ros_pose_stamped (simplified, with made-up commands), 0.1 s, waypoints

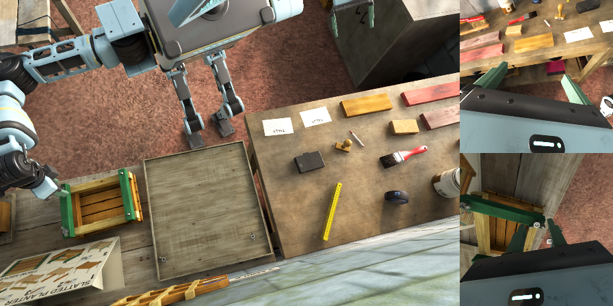R 356 -623 131, 1 -1 -100, -94 -33 0, 43. L 255 520 183, 81 -11 -58, -39 -84 -39, 110. Base. Camera 730 -250 964, -28 17 -94, 44 90 3
right_pose: {position: {x: 0.3563, y: -0.6231, z: 0.1308}, orientation: {x: 0.816, y: -0.578, z: 0.005, w: 0.003}}
right_gripper: {position: 0.0434}
left_pose: {position: {x: 0.2546, y: 0.5201, z: 0.1830}, orientation: {x: -0.844, y: 0.273, z: -0.453, w: 0.082}}
left_gripper: {position: 0.1100}
base: {forward: 0.0000, left: 0.0000, turn_left: 0.000}

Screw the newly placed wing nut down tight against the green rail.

right_pose: {position: {x: 0.3563, y: -0.6231, z: 0.1308}, orientation: {x: 0.926, y: -0.378, z: 0.005, w: 0.004}}
base: {forward: 0.0003, left: 0.0003, turn_left: 0.000}
